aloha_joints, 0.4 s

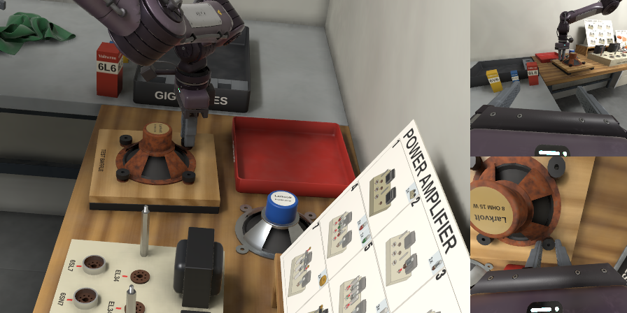R joints 43 25 -53 56 -72 -39 133, 521 -199 59, 0 0 -100, 54 84 0, 24. L joints 12 67 -63 66 8 73 -139, 408 350 162, 38 -91 -15, -93 -37 -8, 110. Torso joints 904. Base. Camera -425 -1094 840, 66 53 -53, 67 -73 10
[0.207, 1.178, -1.093, 1.156, 0.148, 1.271, -2.431, 1.00, 0.745, 0.440, -0.929, 0.984, -1.250, -0.689, 2.322, 0.22, 0.904, 0.000, 0.000, 0.000]

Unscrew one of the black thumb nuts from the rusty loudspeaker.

[0.208, 1.177, -1.093, 1.154, 0.147, 1.272, -2.431, 1.00, 0.838, 0.473, -1.135, 1.003, -1.219, -0.547, 1.533, 0.15, 0.904, 0.000, 0.000, 0.000]
